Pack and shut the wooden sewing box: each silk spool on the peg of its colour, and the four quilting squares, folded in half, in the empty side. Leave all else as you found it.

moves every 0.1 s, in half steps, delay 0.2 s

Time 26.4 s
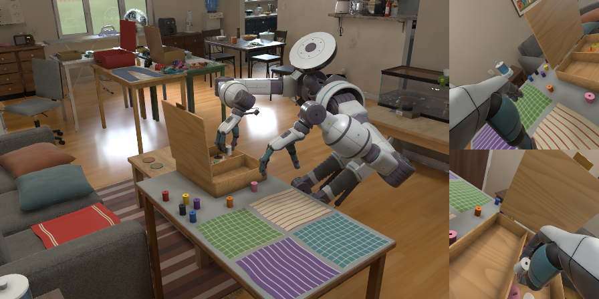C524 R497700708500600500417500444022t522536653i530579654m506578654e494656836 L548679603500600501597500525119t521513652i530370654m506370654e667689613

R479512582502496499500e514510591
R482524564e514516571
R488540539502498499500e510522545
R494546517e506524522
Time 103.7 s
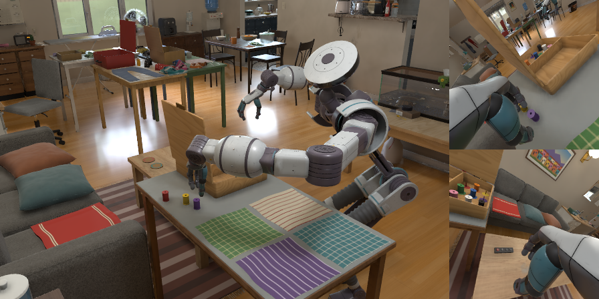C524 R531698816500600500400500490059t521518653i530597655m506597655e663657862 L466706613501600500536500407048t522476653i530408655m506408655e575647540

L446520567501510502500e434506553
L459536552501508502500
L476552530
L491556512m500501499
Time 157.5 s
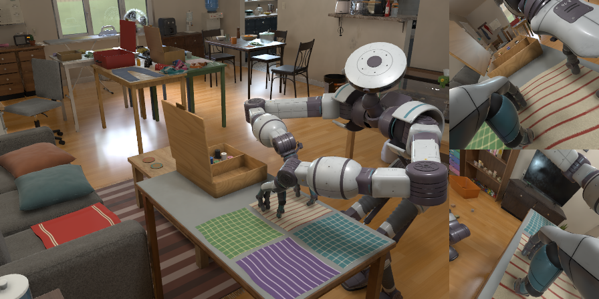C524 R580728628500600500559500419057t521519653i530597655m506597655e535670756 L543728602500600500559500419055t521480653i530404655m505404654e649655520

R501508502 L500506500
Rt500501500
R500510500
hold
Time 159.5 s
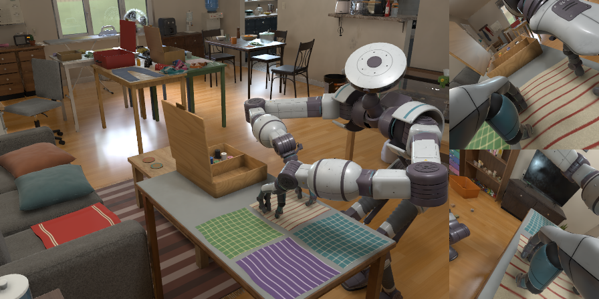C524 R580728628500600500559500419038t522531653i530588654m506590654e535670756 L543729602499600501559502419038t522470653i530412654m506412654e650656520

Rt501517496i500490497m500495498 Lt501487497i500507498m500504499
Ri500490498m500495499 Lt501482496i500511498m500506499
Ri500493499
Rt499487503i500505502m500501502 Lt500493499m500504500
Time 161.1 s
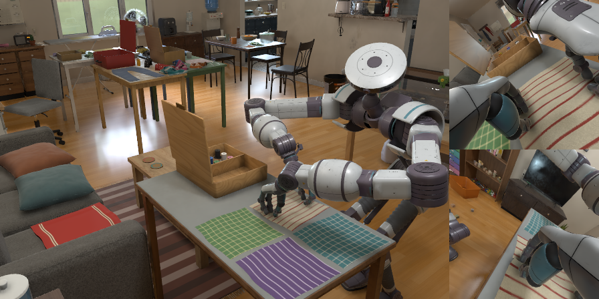C524 R580728627500600500559500419005t523551649i530574653m506578653e535670756 L543730602499600501559502419010t522454650i530426652m506421653e650656520

Rt500505499i500496499m500498499 Lt499512504i500493503m500497502
Rt501512497i500492498m500496498 Lt499512504i500495503m500500502
Rt501510497i500493498 Lt499505502i500497501m500499501
Rt501506499i500497500m500498500 Lt499506502i500498501m500502501
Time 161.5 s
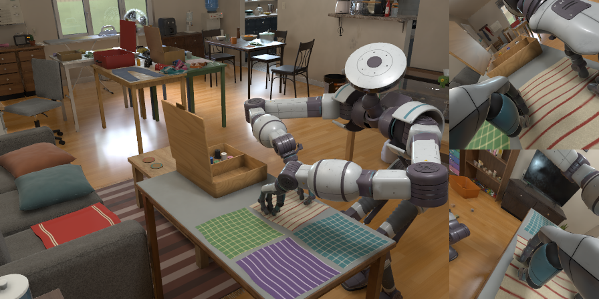C524 R580728628500600500559500419008t522546651i530572653m506577653e535670756 L543729602499600502559502419012t522455652i530425654m506422654e650656520

Rt500503499i500499500m500499500 Lt499502501i500500501m500501500
Rt501508498i500495499m500498500 Li500499501
Rm500497499 Lt500495499i500503499m500502499
Rt501507498i500496499m500498500 Lt501488497i500507498m500504499
Rt500508497i499494498m500498499 Lt502484495i500510496m500505498
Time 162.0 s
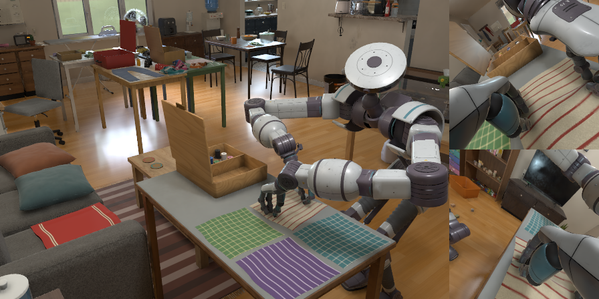C524 R580728628500600500559500419000t522551651i530570653m506574653e535670756 L543729602499600502559502419013t521457653i530425655m506423654e650656520

Rt501510497i499493498m500498500 Lt502486495i500509497m500505498
Lt501491497
Rm500498500
Rt501512496i500492497 Li499506498m500501500
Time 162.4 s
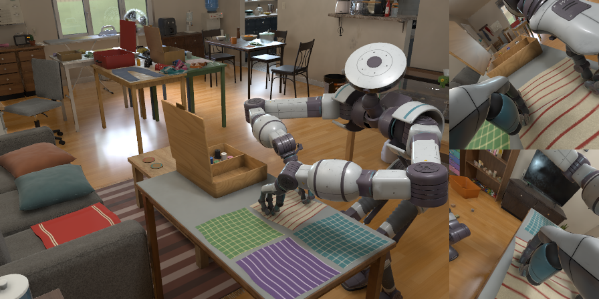C524 R580728628500600500559500419000t522551651i529570653m506572652e535670756 L543730602499600501559502419000t522446650i530431652m506429652e650656520

Rm500498499 Lt501493497m500502500
Ri500491497 Li499507498
Lt501492497i500507498
hold
Rm501498500 Lt500508504i501498502m500498503
Lt500506504i500500502m500500503
Lt500503503i500501501m500502502
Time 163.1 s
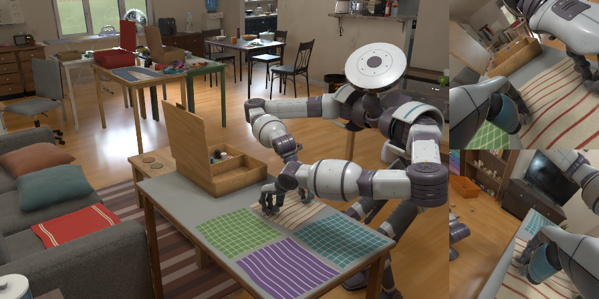C524 R580728628500600500559500419000t522551651i530569653m506570652e535670756 L543730602499600502559502419000t522446650i530431653m506431653e650656520

Lt500498501i500504500m500505500
Rt501511496 L500502500t500505500i500499500m500499499
Rt501509497i500493498m500499500 L500500500t500508500i500497500m500496500
Rt501508497 L500496500t500505500i500501500m500499500
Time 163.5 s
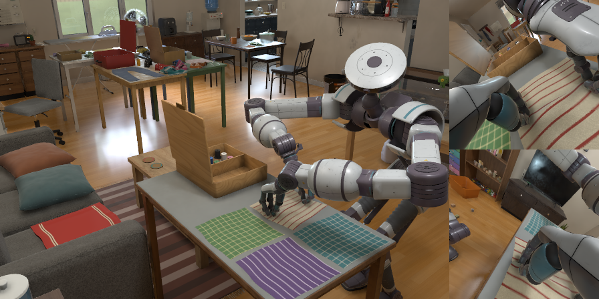C524 R580728628500600500559500419000t522551651i530569653m506570653e535670756 L543729602499600501559502419000t521449653i530432655m506433655e650656520

R502506499t500504499i500496499m500501500 L500492500t500506500i500498500m500498500
Rt499497501i499501500m499503501 L500490500t500502500i500498500m500498500
R503506498t499490501i500507501m499506501 L500494500t500505500i500493500m500494500
R504506495t499491502i500505501m500503501 L500496500t500501500i500497500m500498500
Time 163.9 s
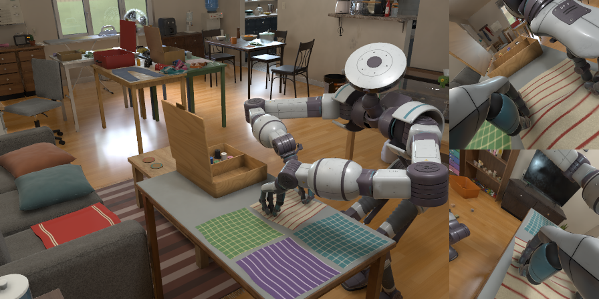C524 R580728628500600500559500419000t522550652i530569653m506571653e535670756 L543728602499600501559502419006t521456653i530430655m506430654e650655520

Rt500487502i500509502m500505501 Lt500503500i500496500m500496500
R502506496t500488502i500508502m500503501 Lt500501500i500499500m500498500
R502506496t500484502i500512502m500507501 Lt500505500i500495500m500495500
R502506496t500488502i500509502m500504501 Lt500501500i500499500m500499500
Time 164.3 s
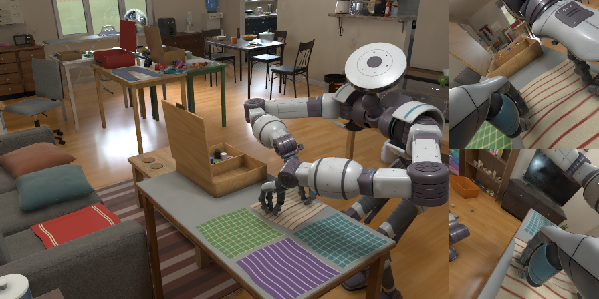C524 R580728627500600500559500419009t522545652i530572654m506575654e534670755 L543727602499600501559502419013t521459653i530426655m506426654e650655520

R502506496t500486501i500512501m500507500 Lt500504500i500496500m500496500
R502508496i500510501m500505500 Lt500501500i500499500m500498500
R504508495t499487501i500513501m500507500 Lt500505500i500495500m500495500
R502508496i500511501m500503500 Lt500501500i500499500m500499500
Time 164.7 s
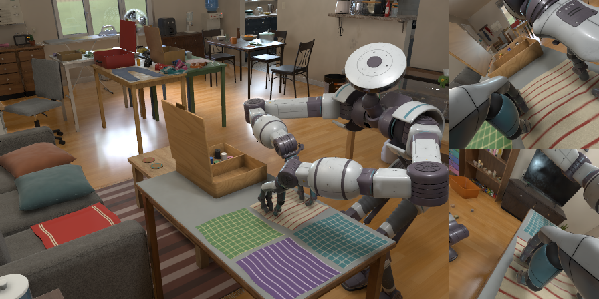C524 R581728626500600500559500419026t522534653i530580654m506581654e534670754 L543727602499600501559502419019t521462653i530422655m506422654e650655520

R502508496t499488500i500514500m500505500 Lt500504500i500496500m500496500
R502508496t500487500i500514500m500506500 Lt500506500i500494500m500494500
Rt500487500i500514500m500505500 Lt500508500i500492500m500492500
Rm500504501
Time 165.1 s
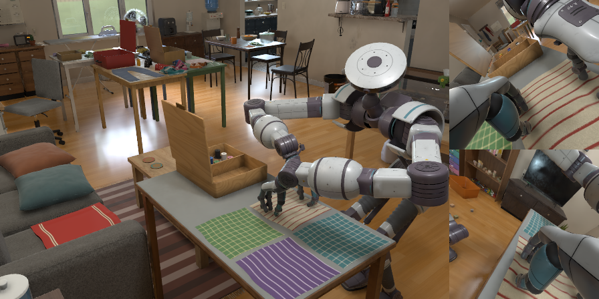C524 R582728625500600500559500419038t521528653i530587654m506586654e534670753 L543727602499600501559502419026t521465653i530419655m506418654e650655520

Rt500501500i500500501m500499500
R498506501t501511499i500492500m500497500
R498500501t501519498i500487499m500495499
R498496501t501520497i500485498m500494499
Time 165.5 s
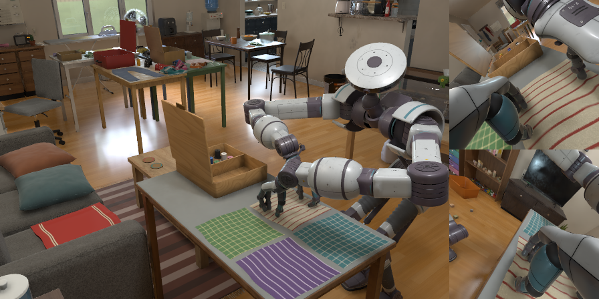C524 R582728625500600500559500419047t521524653i530595654m506588654e534670752 L543727602499600501559502419040t521472653i530412655m506411654e650655520

R500490500t501513498
R500486500t499488502i500505501m500505501
R500488500i500508502 L500500500
hold
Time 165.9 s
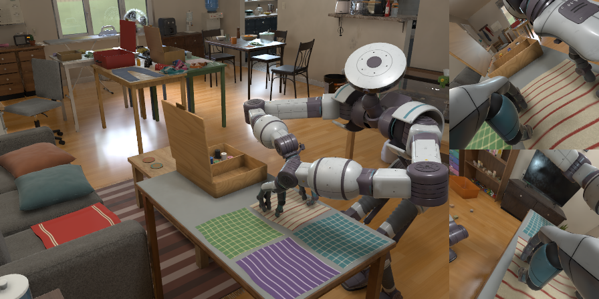C524 R582727625500600500559500419020t523542651i530581653m506583653e534670753 L543727602499600502559502419040t521472653i530412655m506411654e650655520

hold
hold
R499500503
R498500504 L502500499
R494500510497500499500 L502500496
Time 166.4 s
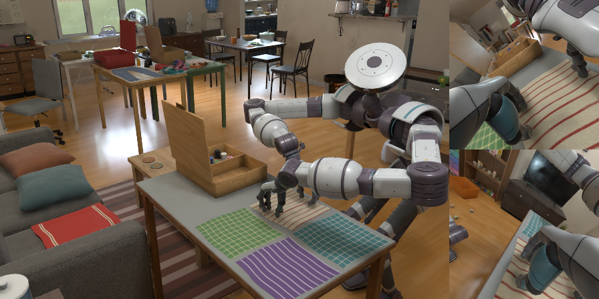C524 R582726625500600500559500419040t521528653i530588655m506589654e534669753 L543727602499600502559502419040t521472653i530412655m506411654e650655520

R490500515 L502498496
R487502522e507496528 L502498496
R487502522499500498500 L503498498
R490504518 L504504495
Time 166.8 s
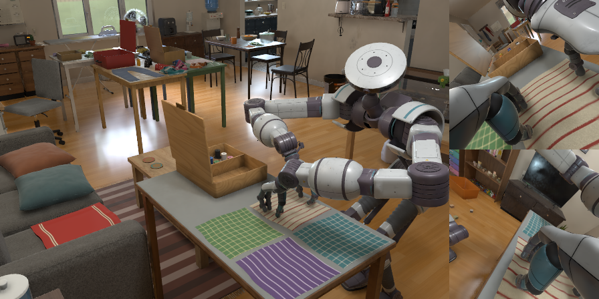C524 R581726627500600499559499419041t521528653i530588655m506589654e534670756 L543727602499600502559502419040t521472653i530412655m506411654e651655520

R494510510 L502508496
R498512504 L501510497
R500512500 L500510500
R500508500 L500510500
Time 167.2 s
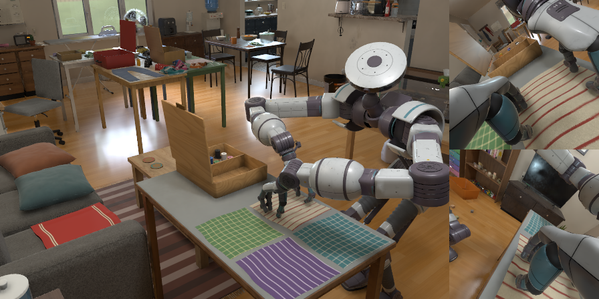C524 R579727630501600498559498419041t521528653i530588655m506589654e536670760 L544728601499600502559502419040t521472653i530412655m506411654e652655520

R500506500 L500508500
R500508500
L500506500t501501500
R500508500
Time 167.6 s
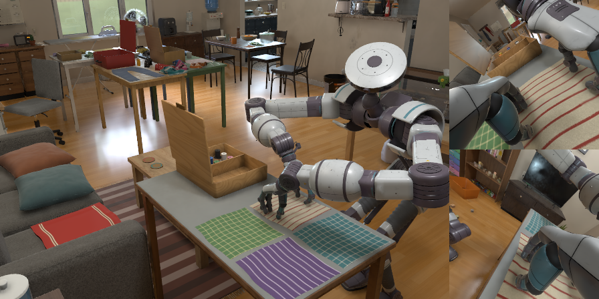C524 R579728630501600499559499419041t521528653i530588655m506589654e536670760 L544729601499600501559502419040t521472653i530412655m506411654e652656520

Rt501499501
hold
Lt501501501
Li500499500
R498510501t500502500i500498500m500498500 L501506497t501498500i500502500m500503500
R498510504t501506499i500496499m500499500 L502508496t501494499i500505499
R496510505t501513497i500492498m500497499 L504508495t501489498i500509498m500504499
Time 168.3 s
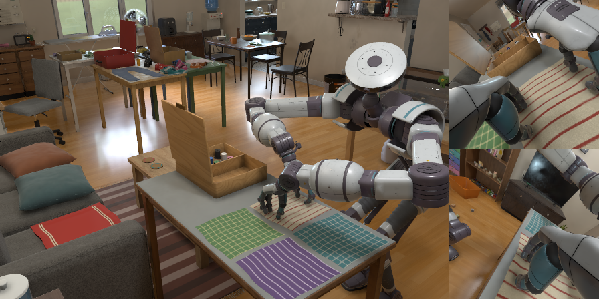C524 R579728630500600499559499419040t521528653i530588655m506589654e536670760 L544729601499600501559501419040t521472653i530411655m506411654e651656520

R496510505t502519496i500488498m500495499 L504506495t502483496i500511497m500505498
R495508503i500491498 L504506495t502486498i500507499m500504499
R497508502t501515497i500493499m500495499 L504504495t502488497i500506499m500504499
R495506503t500509498i500495499m500495499 L504502495i500504500m500504500
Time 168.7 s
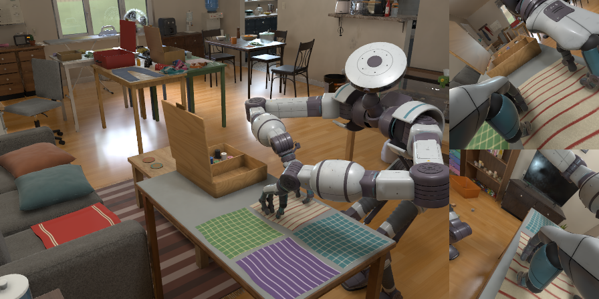C524 R578728632500600499559499419023t522538651i530578653m506584653e536670761 L545730600499600501559501419021t522460651i530422652m506417653e652656519

R494504506t500506499 L504502495t501493498i500506499m500505499
R494504506t500505499i500494499m500496500 L504502495t500495499
R494504506t500504499i500493499m500496500 L504502495t500495499i500504499m500504499
R494506506t500504499 L504502495t500496500i500503500m500503500
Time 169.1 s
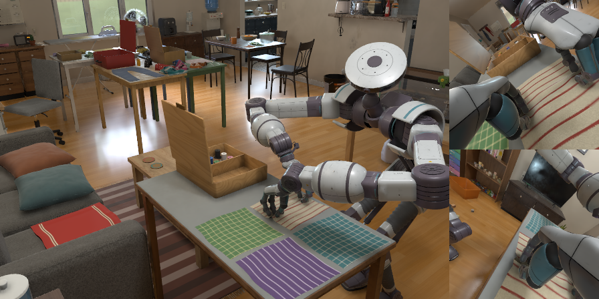C524 R577728632501600498559498419008t523549649i530575653m506579652e536671762 L546730599499600501559502419006t523451649i530428652m506421652e654656519

R494506506t500504499i500492498m500497500 L504500495i500503500
R492506507m500497500 L504500495t500497500i499503500m500503501
R492506507t500503500i500493498 L504502495t500496499i499504499m500504500
R492506507i500493498m500497500 L504502495t500495499i500505499
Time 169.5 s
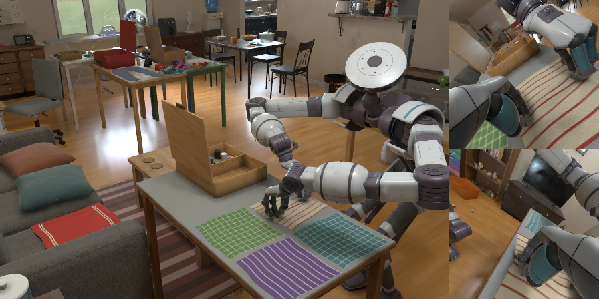C524 R576728633501600498559498419000t523554648i530573653m506575652e537671763 L547730598499600502559502419000t523448649i530431652m506425652e655657518

R494506506t500504500i499492498 L504502495i500505499m500504499
R494506506t500504499i499491498m500498500 L502502496t500495499i500505499
Rt500505499m500498500 Li500506499m500503500
Ri500490497m500497499 Lt501494498i500506498
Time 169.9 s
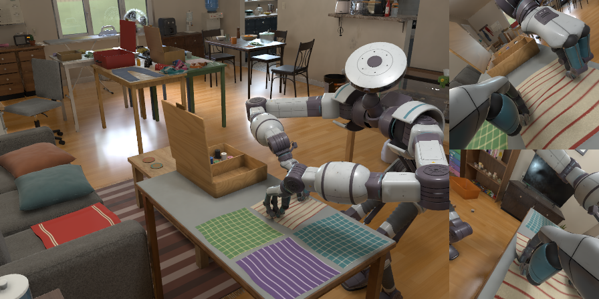C524 R576728634501600498559498419000t523555649i530573653m506573653e537671764 L548730598499600502559502419000t523446649i530432652m506429652e656657518

Rt501506498i500489497 Li500507498m500503500
Rm500497499 Lt501493498
Li500507498
Rt501507498i500488496 Li500508497m500503499
Lt501492497
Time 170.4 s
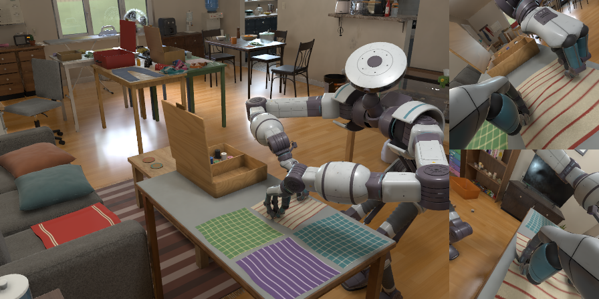C524 R575728634501600498559498419000t523555649i530572654m506571652e537671765 L548730598499600502559502419000t522446650i530433653m506431653e656657518

Li499508497
Ri499488496m500497499 L499502498
L499498498
L499494498
Rt501508497 L500490500e500488500
L498486501m500501500
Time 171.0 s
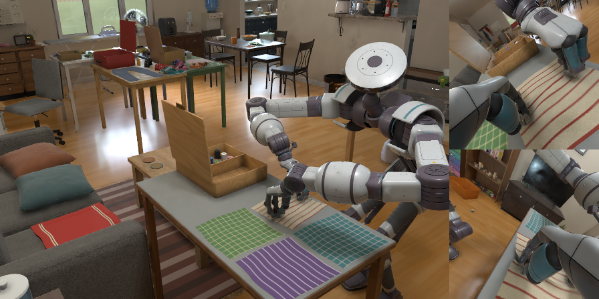C524 R575728634501600498559498419000t522555650i530572654m506570653e537671765 L548729597499600502559502419000t522446650i529433653m506433652e657657518

L498484501
L497484499t502492497i500509497m500501500
L499488498t500509503i500497501m500496502
L499492498t500506503i500500501m500500502
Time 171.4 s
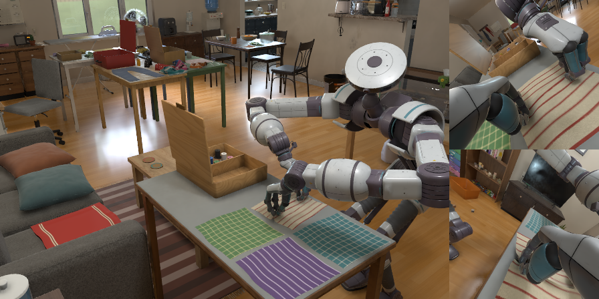C524 R575728634501600498559498419000t522555650i530572654m506570653e537671765 L548726597499600502559502419000t521446650i530433653m506434652e657655518

Lt500504503i500502501m500501502
L498500501m500504501
Lt500497501i500504500
Lt501495499i500504499m500502499
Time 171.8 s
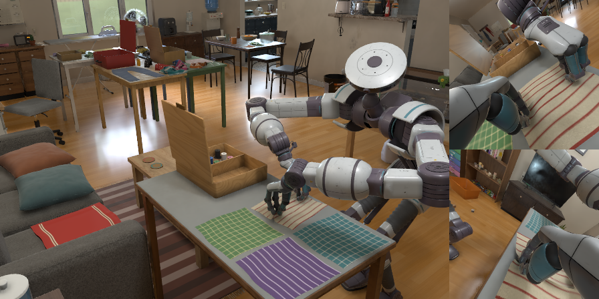C524 R575728634501600498559498419000t522555650i530572654m506570653e537671765 L548725597499600502559502419000t521451653i530433655m506434655e657654518

Lt501487496i500509497m500504498
Lt501489496
Lt501494498i500505498m500501500
R500500500500500500500 Lt501498499i499503499
Li499502499
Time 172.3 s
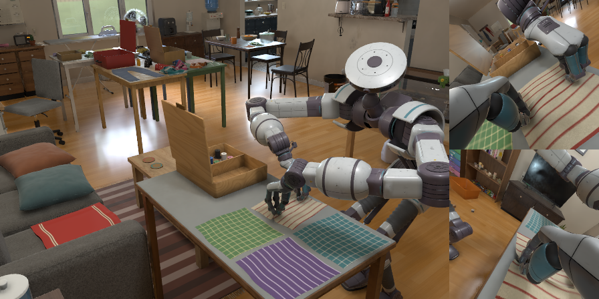C524 R575728634501600498559498419000t522555650i530572654m506570653e537671765 L548725597499600502559502419000t521448653i530435655m506437654e657654518

Lt500498499i500502499
hold
R500502500
hold
hold
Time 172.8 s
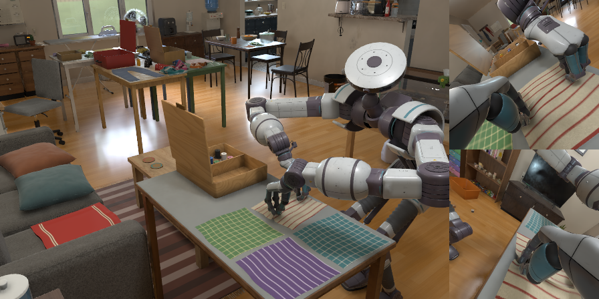C524 R575728634501600498559498419000t522554650i530571654m506570652e537671765 L548725597499600502559502419000t521449653i530435654m506437654e657654518

hold
hold
hold
L498500501
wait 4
Lt500498499m500499500
L498500501t500501500i500499500m500496501
L498500504t500504500i500496500m500494500
L498500504t500508501i500491501m500491501
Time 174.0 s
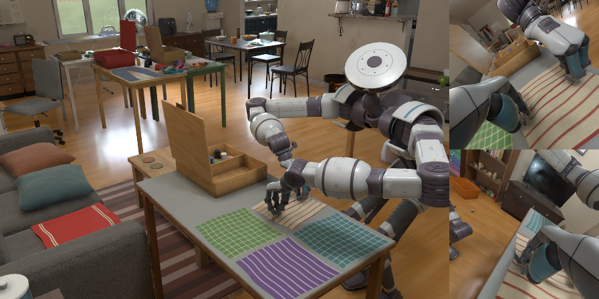C524 R575728634501600498559498419000t522554650i530571654m506570652e537671765 L548725598499600502559502419000t521449653i530435654m506437654e657654518

L498500504t501504500i499496500m500496500
L498500504t501505500i499495500m500495500
L496500505t501502500i500499500m500498500
L496500505t500505500i500495500m500494500
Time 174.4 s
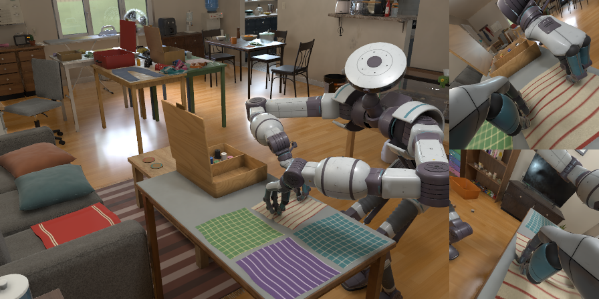C524 R575728634501600498559498419000t522554650i530571654m506570652e537671765 L547725598499600502559502419007t521456653i530428655m506429655e656654518

L496500505t500503500i500497500m500497500
L498500504t500505500i500495500m500495500
L498500504t500502500i500498500m500498500
L496500505497500499500t500505500i500495500m500495500
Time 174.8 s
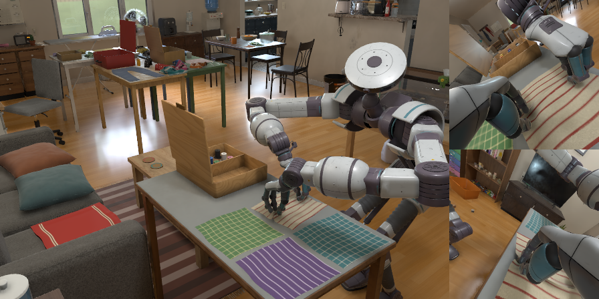C524 R575728634501600498559498419000t522554650i530571654m506570652e537671765 L547725599499600501559502419014t521459653i530425655m506424654e655654518

L496500505t500503500i500497500m500498500
R498502501 L496498505t500506500i500495500m500495500
L498498504t500502500i500498500m500498500
L495498503t500505500i500495500m500495500
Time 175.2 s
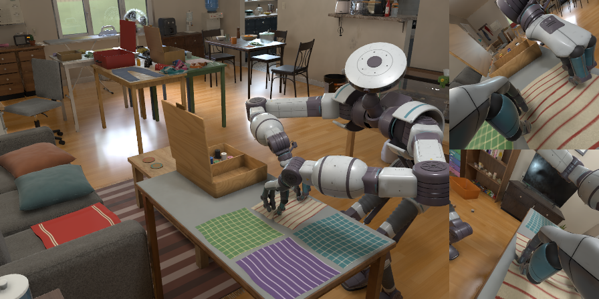C524 R575728634501600498559498419000t522554650i530571654m506570652e537671765 L546725600500600500559501419023t521464653i530420655m506420654e654654519

L496500505t500502500i500498500m500498500
Lt500505500i500495500m500495500
L498500504t500502500i500498500m500498500
L498500504t500505500i500495500m500495500
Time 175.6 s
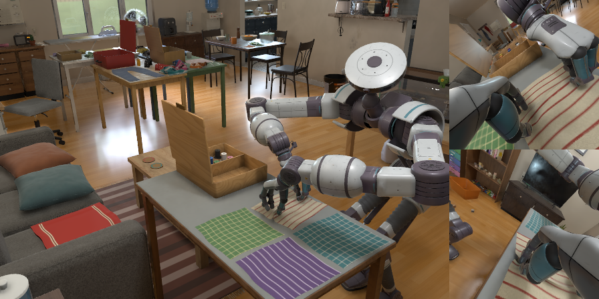C524 R575728634501600498559498419000t522554650i530571654m506570652e537671765 L545724601500600500559500419032t521468653i530416655m506416654e652654519

L496500505t500503500i500498500m500498500
L496500505t500505500i500495500m500495500
Lt500502500i500498500m500498500
L498502504t501505500i500495500m500495500
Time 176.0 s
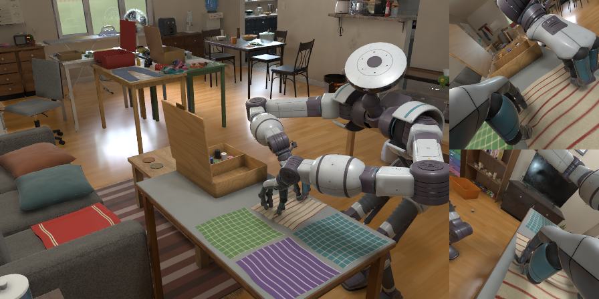C524 R575728634501600498559498419000t522554650i530571654m506570652e537671765 L545724602500600500559500419041t521473653i530411655m506411654e652654520

L498504504t501507500i500493500m500493500
L498508504t500510500i500491500m500491500
L498512501
L500516500
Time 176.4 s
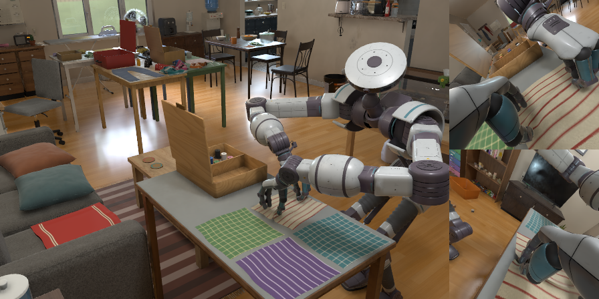C524 R575728634501600498559498419000t522554650i530571654m506570652e537671765 L544725602500600500559500419054t522479653i530405655m506404654e651654520

L500516500
L500514500e497498502
L498512501
L497510499
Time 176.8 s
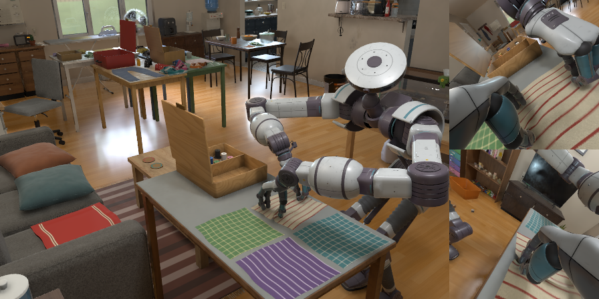C524 R575728634501600498559498419000t522554650i530571654m506570652e537671765 L544727602500600500559500419064t521484653i530400655m505400654e651655520

L500512500
hold
L502506499
hold
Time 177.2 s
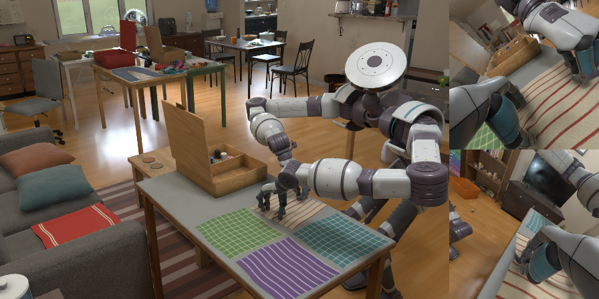C524 R575728634501600498559498419000t522554650i530571654m506570652e537671765 L544729603500600500559501419064t521484653i530400655m506400654e650655520

hold
L501506497t501498500
L502506496t501493500i500504500m500502500
L503506494t501487499i500508499m500504499
L505506492t501480498i500513499m500506499
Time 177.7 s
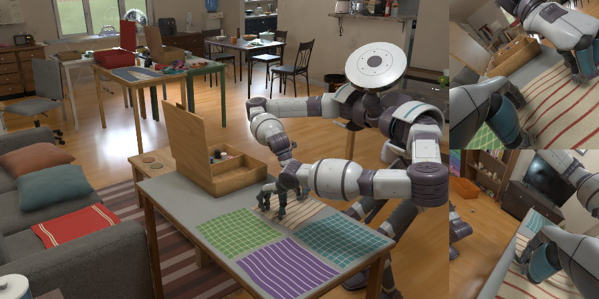C524 R575728634501600498559498419000t522554650i530571654m506570652e537671765 L544729602499600501559501419064t521484653i530400655m505400654e651656520

L505506492t501481498i500513499m500507499
L504504495t501484498i500511499m500507500
L505504492t501490498i500511498m500507499
Li500509499m500506500
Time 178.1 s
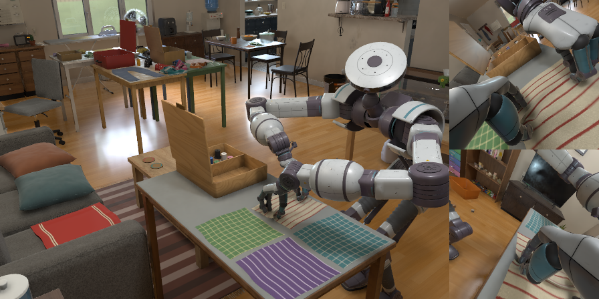C524 R575728634501600498559498419000t522554650i530571654m506570652e537671765 L545729601499600501559501419040t522467652i530408654m506405653e652656520

L504504495t500500501i500504500
Lt499504502i500501501
Lt499505502i500500501m500501501
Lt499504501m500502500
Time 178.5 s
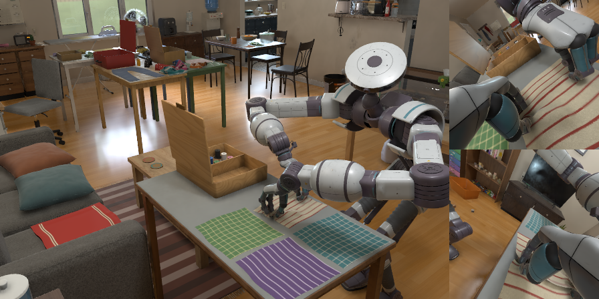C524 R575728634501600498559498419000t522554650i530571654m506570652e537671765 L545729601499600501559501419023t523458650i530417653m506413653e652656519

Lm500502501
Lt500503501
Lt500504501i500499500m500500501
Li500501500m500502500
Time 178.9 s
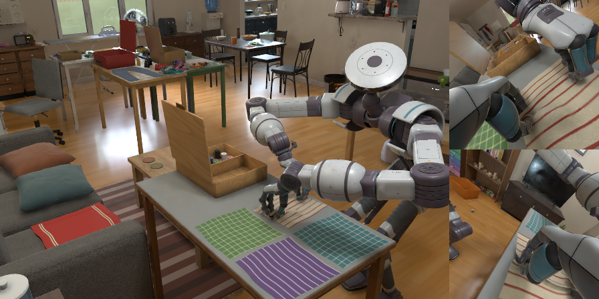C524 R575728634501600498559498419000t522554650i530571654m506570652e537671765 L545729601499600501559501419028t522464652i530416654m506415654e653656519

Lt500499500m500501500
Lt500495499i500503499m500502499
Lt501492499i500505499m500503499
Lt501488497i500508498m500504498
Lt501487497i500510498m500505499
Lt501489497i500510498m500504499
